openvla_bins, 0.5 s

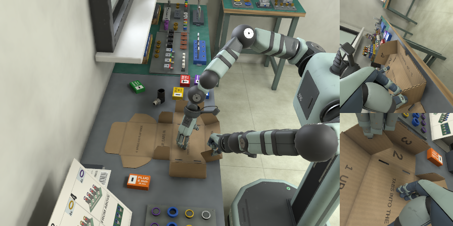R 85 102 1270, 16 54 83, -57 73 -37, 81, tips 13 -11 103, 18 89 104, 3 87 104, -10 90 102. L 161 148 1167, -33 69 64, 12 71 -69, 0, tips 14 -32 104, 15 -41 104, 5 -37 53, -8 -36 47. Base. Camera 936, 3 -75 -66

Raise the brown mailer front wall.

128 128 128 128 128 128 255 128 128 128 128 128 128 129 127 128 128 128 128 103 126 129 125 154 99 0 128 128 128 128 128 128 128 128 128 128 128 128 128 128 128
